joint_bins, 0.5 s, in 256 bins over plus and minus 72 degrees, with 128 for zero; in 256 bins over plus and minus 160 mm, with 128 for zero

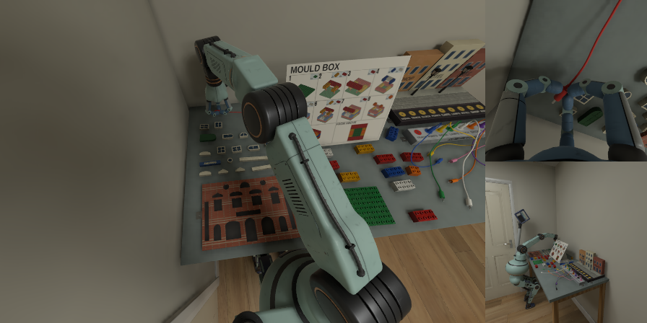R joints -21 49 41 -4 79 -162, 610 238 32, -1 0 -100, -100 -6 1, 8, tips 0 -14 132, 8 7 130, -9 8 130. Torso joints 139. Base. Camera 51 202 552, 49 -6 -87, -12 -99 0

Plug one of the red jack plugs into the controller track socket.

129 114 135 127 126 127 0 128 128 128 128 128 128 128 128 128 128 128 128 128
